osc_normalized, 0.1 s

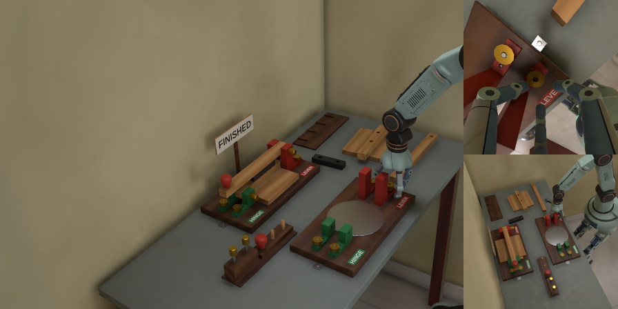R 302 -139 65, 0 -1 -100, -99 14 -1, 46, tips 0 -31 146, 27 15 147, -27 15 146. Base. Camera 141 1394 1150, 36 -77 -52, -93 -36 -9

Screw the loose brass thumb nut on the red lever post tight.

[-0.001, -0.047, -0.001, 0.000, 0.000, 0.000, 0.36, 0.000, 0.000, 0.000, 0.000, 0.000, 0.000, 0.000, 0.000, 0.000, 0.000, 0.002, 0.001]
